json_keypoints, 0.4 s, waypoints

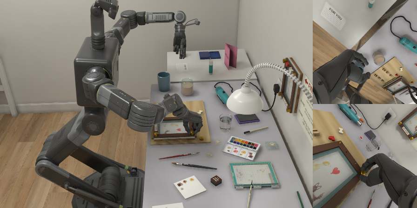R 452 -152 54, 0 0 -100, 90 43 0, 12, tips 15 33 124, 24 59 126, 6 60 125, -10 43 56, -22 42 51. L 421 401 202, -9 -88 -47, -5 -46 88, 23, tips 15 -27 124, 24 -66 125, 6 -66 125, -10 -40 66, -21 -39 59. Base. Camera 380 -1607 1117, -5 85 -53, 100 3 -5
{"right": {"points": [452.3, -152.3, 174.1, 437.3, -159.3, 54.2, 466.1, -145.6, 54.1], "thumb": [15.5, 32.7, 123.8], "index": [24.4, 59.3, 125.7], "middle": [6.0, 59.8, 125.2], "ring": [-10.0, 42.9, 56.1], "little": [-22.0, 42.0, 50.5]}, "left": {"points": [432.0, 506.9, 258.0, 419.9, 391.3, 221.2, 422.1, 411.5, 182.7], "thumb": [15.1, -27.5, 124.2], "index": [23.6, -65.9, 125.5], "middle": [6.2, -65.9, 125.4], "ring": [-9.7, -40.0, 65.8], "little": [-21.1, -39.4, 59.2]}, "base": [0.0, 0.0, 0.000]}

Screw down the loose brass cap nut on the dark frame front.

{"right": {"points": [452.5, -152.0, 173.1, 442.8, -147.9, 53.1, 461.0, -156.2, 53.1], "thumb": [17.4, 43.0, 120.8], "index": [22.4, 52.4, 123.5], "middle": [6.3, 53.5, 123.1], "ring": [-10.1, 42.7, 56.0], "little": [-21.4, 41.6, 50.8]}, "left": {"points": [431.6, 506.8, 257.8, 420.3, 391.2, 220.7, 422.3, 411.5, 182.2], "thumb": [15.3, -27.1, 124.2], "middle": [6.2, -66.0, 125.5], "ring": [-9.7, -40.0, 64.8], "little": [-21.7, -39.5, 58.6]}, "base": [-0.5, 0.0, 0.000]}
